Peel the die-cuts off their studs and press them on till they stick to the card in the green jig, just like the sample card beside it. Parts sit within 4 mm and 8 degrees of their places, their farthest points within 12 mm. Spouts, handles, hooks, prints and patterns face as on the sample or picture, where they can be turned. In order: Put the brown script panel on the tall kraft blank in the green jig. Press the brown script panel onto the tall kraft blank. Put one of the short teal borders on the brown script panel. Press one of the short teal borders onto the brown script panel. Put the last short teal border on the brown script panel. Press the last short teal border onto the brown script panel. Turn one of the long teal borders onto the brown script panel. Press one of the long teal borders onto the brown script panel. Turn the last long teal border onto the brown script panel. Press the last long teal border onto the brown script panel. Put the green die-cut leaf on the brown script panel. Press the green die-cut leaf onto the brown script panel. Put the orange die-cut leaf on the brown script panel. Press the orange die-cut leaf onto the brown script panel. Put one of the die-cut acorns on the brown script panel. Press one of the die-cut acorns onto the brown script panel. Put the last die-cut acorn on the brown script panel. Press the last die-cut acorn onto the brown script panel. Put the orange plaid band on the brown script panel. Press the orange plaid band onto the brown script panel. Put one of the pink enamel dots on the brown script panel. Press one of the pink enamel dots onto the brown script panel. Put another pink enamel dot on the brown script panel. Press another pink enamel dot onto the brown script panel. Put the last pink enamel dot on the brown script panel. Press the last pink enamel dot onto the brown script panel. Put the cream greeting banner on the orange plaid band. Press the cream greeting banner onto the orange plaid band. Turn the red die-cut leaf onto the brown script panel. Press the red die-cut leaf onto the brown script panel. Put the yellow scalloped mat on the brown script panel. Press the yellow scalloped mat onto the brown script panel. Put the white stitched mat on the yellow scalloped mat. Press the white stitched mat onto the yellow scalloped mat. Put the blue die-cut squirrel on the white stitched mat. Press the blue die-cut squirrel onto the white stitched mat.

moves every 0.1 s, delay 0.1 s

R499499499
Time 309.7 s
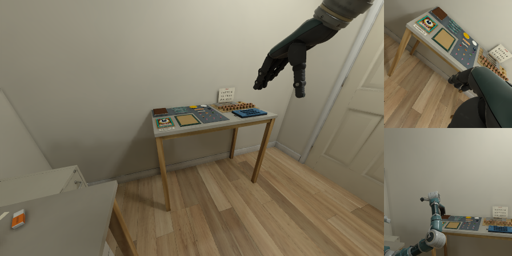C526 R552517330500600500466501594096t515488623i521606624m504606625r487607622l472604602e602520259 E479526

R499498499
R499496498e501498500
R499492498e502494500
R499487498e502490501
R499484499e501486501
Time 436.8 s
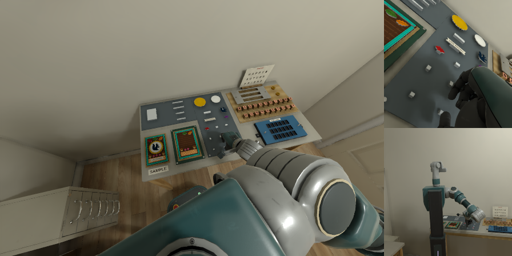C561 R541661309499600502479498598011t517528607i517565608m506543574r490540566l479539559e601594225 E472560

R533504506503500500500
R523507504e501493492
R511509502e496504492
R503508501
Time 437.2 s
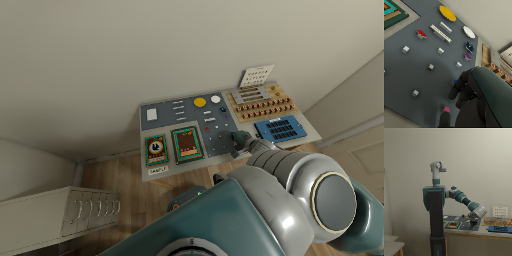C561 R555663312498600505479495598011t517528607i517565608m506543574r490540566l479539559e605585223 E472560

hold
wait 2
Rt500503500i500497500
Rt500505500i501495500
hold
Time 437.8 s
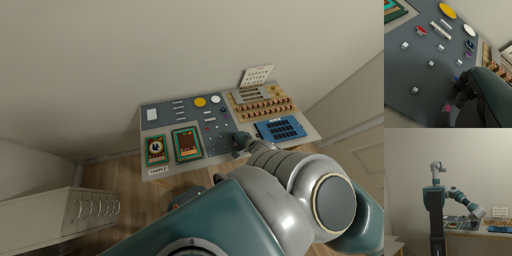C561 R556665312498600505479494598010t517529607i517565608m506543574r490540566l479539559e604587221 E472560

Ri501495500
Rt500502500i500495500
Ri500495500
Rt500502500i500495500
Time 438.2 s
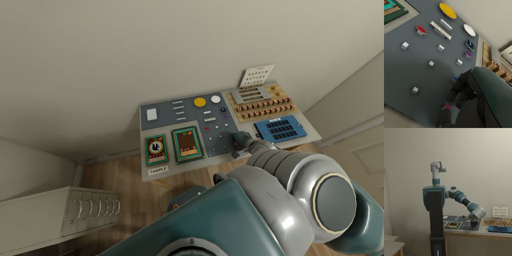C561 R555665312498600505479495598003t517533607i518559608m506543574r490540566l479539559e604587221 E472560

Rt500503500i501495500
Rt500501500i500499500
Rt500501498i500497498m500500499r500500499
Rm500500497r500500497l500500498
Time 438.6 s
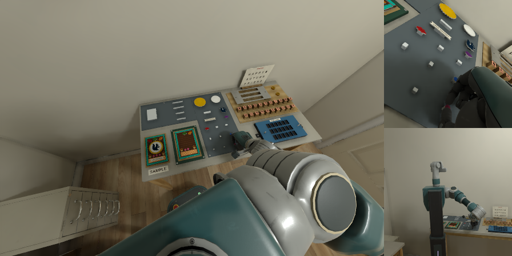C561 R555664312498600505479494598000t517535608i519556609m506543574r490540566l479539559e604587222 E472560

R499498500t501503498i501495498
R499496500i501496498m500500497r500500497l500500497
R498493500m500500497r500501498e500498498
R498491500m500500497r500501498l500500498e499499497
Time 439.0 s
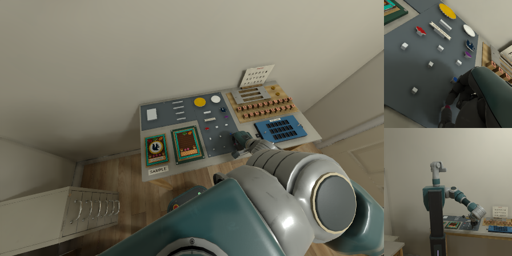C561 R556664312498600505479494598000t518534607i519555609m506543571r491540563l479539557e604586221 E472560

R498493500l500501498
Rm500501498r499501498
hold
hold
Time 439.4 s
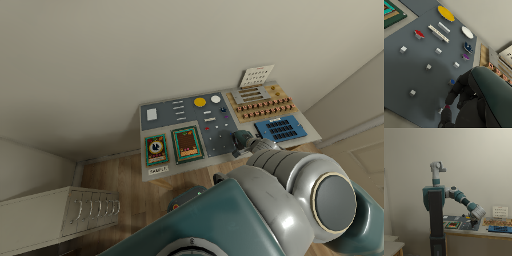C561 R555661312498600505479495598001t518534607i519555608m506544567r490541560l479540554e603586220 E472560

R487497499
R473495498
R458495497
R450498496499500500500
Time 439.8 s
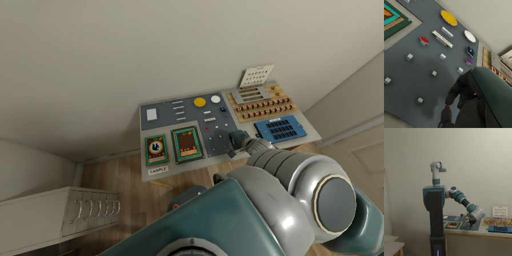C561 R549660311498600505479494598001t518534607i519555608m506544567r490541560l478540554e602589220 E472560

R446499495
R446500495
R445500495499500500500e467540509
R445500495e464539511
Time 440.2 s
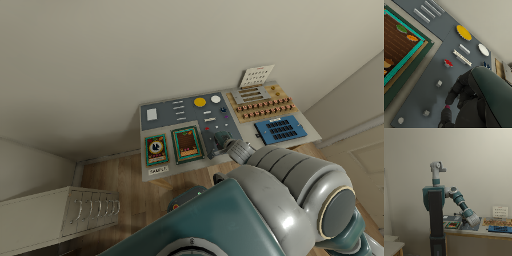C561 R528660310499600505479495598001t518534607i519555608m506544567r490541560l478540554e591605221 E472560

R445500495e460537510
R447501495499500500500e457534508
R451503496e459528507
R458505496e464521506
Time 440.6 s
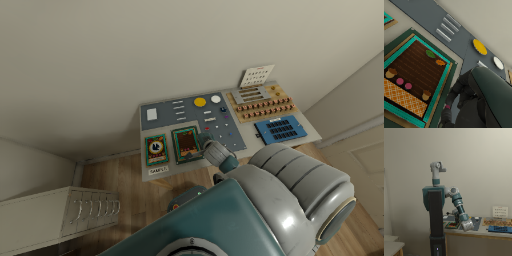C561 R510660308499600504479496598001t518534607i519555608m506544567r490541560l478540554e575621225 E472560

R469509497
R481512497
R491511499500500500500
R497509499
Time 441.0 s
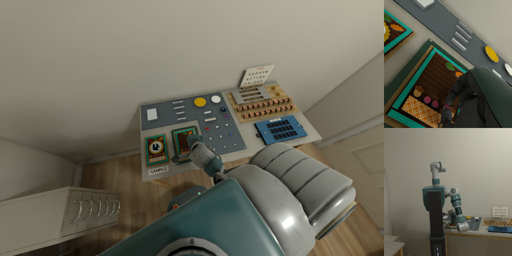C561 R497664307499600503479497598001t518534607i519555608m506544567r490541560l478540554e564627226 E472560

hold
hold
hold
Rt500503499i500497499
Rt500501500i500499500
